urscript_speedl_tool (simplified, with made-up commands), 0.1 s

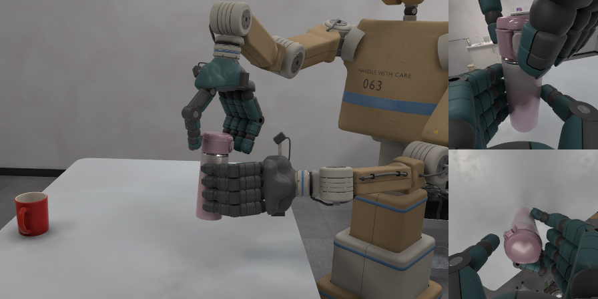R -10 259 1037, -9 99 -12, 79 15 59, 85, tips 0 -57 180, 43 53 183, 14 53 183, -14 53 183, -43 53 183. L -7 360 1023, -99 8 15, 16 12 98, 56, tips 0 43 181, 43 -39 183, 14 -39 183, -14 -39 183, -43 -39 183. Camera 1353, 1 26 96, 100 -3 0

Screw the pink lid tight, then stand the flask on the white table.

right: speedl(in_tool([0.000, 0.000, 0.000, 0.00, 0.00, 0.00]), a=5)
right: rq_move(128)
right: set_thumb([0.000, 0.046, 0.002])
right: set_index([0.000, -0.050, 0.000])
right: set_middle([0.000, -0.050, 0.000])
right: set_ring([0.000, -0.050, 0.000])
right: set_little([0.000, -0.050, 0.000])
left: speedl(in_tool([0.000, 0.000, 0.000, 0.00, 0.00, 0.00]), a=5)
left: rq_move(188)
left: set_thumb([0.000, 0.000, 0.000])
left: set_index([0.000, 0.000, 0.000])
left: set_middle([0.000, 0.000, 0.000])
left: set_ring([0.000, 0.000, 0.000])
left: set_little([0.000, 0.000, 0.000])
